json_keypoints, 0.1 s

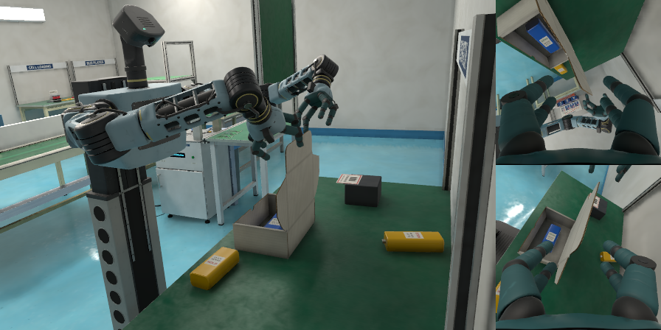R 576 -73 321, -1 74 -67, 87 34 36, 70, tips 19 -43 131, 19 43 131, -19 43 131, -19 -43 131. L 558 195 320, 9 -74 -67, 91 -22 35, 70, tips 19 43 131, 19 -43 131, -19 -43 131, -19 43 131. Base. Camera 975 -894 543, -50 82 -29, 86 50 -7
{"right": {"points": [577.8, -162.6, 401.2, 536.9, -88.7, 304.9, 615.1, -58.3, 336.9], "thumb": [18.6, -43.2, 130.8], "index": [18.6, 42.8, 130.9], "middle": [-18.6, 43.2, 131.1], "ring": [-18.6, -42.8, 130.8]}, "left": {"points": [547.4, 283.2, 400.8, 598.6, 185.1, 336.4, 517.0, 204.3, 304.5], "thumb": [18.6, 42.9, 131.3], "index": [18.6, -43.0, 131.1], "middle": [-18.6, -43.0, 131.1], "ring": [-18.6, 43.0, 131.1]}, "base": [0.0, 0.0, 0.000]}

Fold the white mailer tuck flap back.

{"right": {"points": [574.9, -143.6, 380.3, 536.5, -68.7, 283.7, 612.9, -37.5, 319.3], "thumb": [18.6, -43.0, 130.8], "index": [18.6, 43.3, 130.8], "middle": [-18.6, 43.7, 131.0], "ring": [-18.6, -44.0, 130.7]}, "left": {"points": [547.7, 263.3, 379.9, 599.6, 163.5, 318.5, 519.3, 184.0, 283.3], "thumb": [18.6, 43.0, 131.3], "index": [18.6, -43.4, 131.3], "middle": [-18.6, -43.4, 131.4], "ring": [-18.6, 43.4, 131.3]}, "base": [0.1, -0.1, 0.000]}
